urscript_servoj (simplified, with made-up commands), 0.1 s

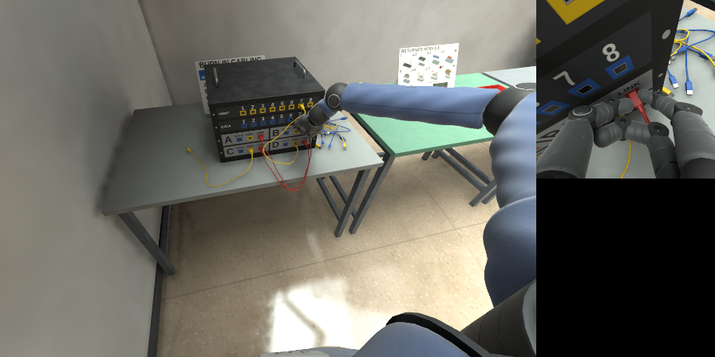R joints 83 53 -98 93 -43 -34 -117, 987 -408 936, 67 -9 -74, -46 -83 -31, 0, tips 0 1 168, 15 28 177, -15 -24 120. Torso joints 758. Base. Head -14 46. Camera 134 -27 1574, 67 -16 -73, -24 -97 0
servoj([1.4525, 0.9244, -1.7097, 1.6233, -0.7568, -0.5928, -2.0408])
rq_move(255)
set_thumb([0.000, 0.001, 0.168])
set_index([0.015, 0.028, 0.177])
set_middle([-0.015, -0.024, 0.120])
set_torso([0.758])
set_base([0.000, 0.000, 0.0000])
set_head([-0.2395, 0.8063])

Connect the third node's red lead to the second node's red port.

servoj([1.4518, 0.9320, -1.7087, 1.6298, -0.7584, -0.5873, -2.0418])
set_thumb([0.000, 0.016, 0.159])
set_index([0.015, 0.001, 0.167])
set_middle([-0.015, -0.025, 0.119])
set_base([0.000, 0.000, 0.0006])
set_head([-0.2379, 0.8057])
